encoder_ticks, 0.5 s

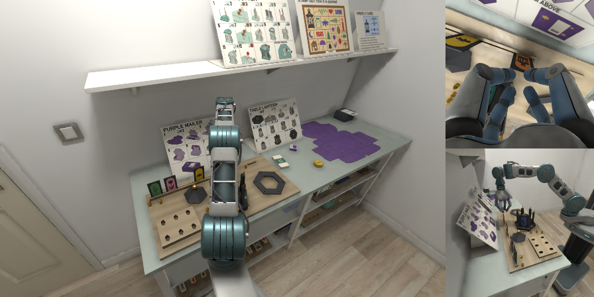R joints 23 17 44 54 0 83 87, 590 -385 173, -1 1 -100, -60 -80 0, 26, tips 0 -22 158, 23 0 158, 0 23 157, -23 0 157. Torso joints 583. Base. Camera 7 107 752, 63 -52 -58, -64 -77 0
2309,2246,2551,2658,2045,2988,3038,26,0,-22,158,23,0,158,0,23,157,-23,0,157,583,0,0,2048

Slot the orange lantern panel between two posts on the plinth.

2287,2276,2609,2656,2041,2930,3259,26,0,-22,158,22,0,158,0,23,158,-23,0,157,583,0,0,2048
